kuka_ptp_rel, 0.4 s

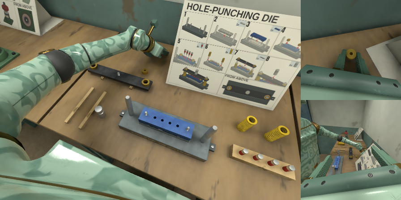R joints 52 40 6 97 -92 116 -94, 453 -259 1231, 2 100 -9, 95 1 30, 110. L joints 66 32 -66 64 -125 39 -12, 717 191 869, 67 -38 -64, -49 -87 1, 27. Torso joints 308. Base. Camera 143 27 1331, 51 21 -84, 38 -92 0

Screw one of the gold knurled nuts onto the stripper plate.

R: PTP_REL {A1 -0.02, A2 0.00, A3 0.02, A4 0.05, A5 0.00, A6 -0.01, A7 0.03}
L: PTP_REL {A1 2.79, A2 3.57, A3 -0.26, A4 7.39, A5 -3.03, A6 5.26, A7 3.86}
L: GRIP(19.9)
